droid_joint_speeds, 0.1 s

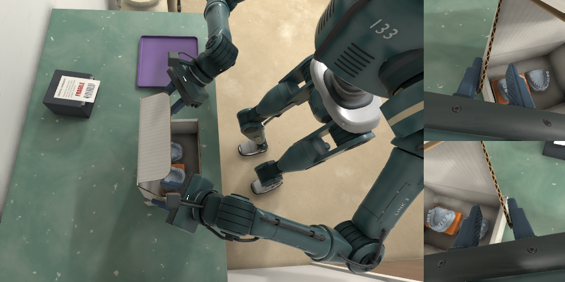R joints 51 22 -63 111 -164 83 56, 532 -23 152, 74 17 -65, 23 -97 0, 37. L joints 35 40 -27 100 59 -64 172, 582 195 151, 60 -47 -65, -61 -79 0, 34. Torso joints 417. Base. Camera 544 308 744, -17 -33 -93, -96 28 8

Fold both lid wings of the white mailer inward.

[0.07, 0.01, -0.02, -0.02, 0.35, -0.27, -0.37, 0.48, 0.04, 0.01, 0.00, -0.10, 0.58, -0.07, -0.61, 0.47, 0.000, 0.000, 0.000, 0.00]
